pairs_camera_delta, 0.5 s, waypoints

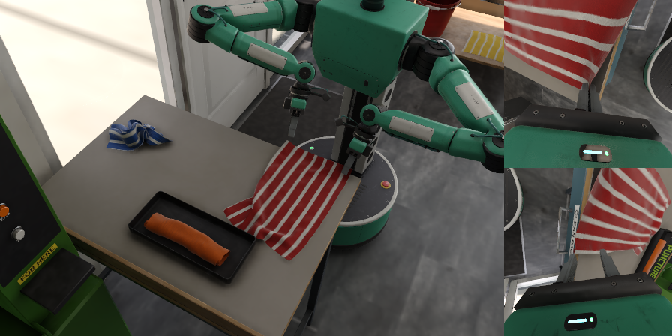R 138 -127 1542, -18 93 32, -6 32 -95, 46. L 313 7 1482, -34 84 42, 38 -28 88, 2. Base. Camera 1941, 0 -66 -75

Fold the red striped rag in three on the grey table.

R: position x=+15 y=+13 z=+13 rotation rx=-12.7 ry=+15.4 rz=+7.4 grip=-4 | L: position x=+0 y=+0 z=+0 grip=-2 | base forward=+0 left=+0 turn_left=+0.0
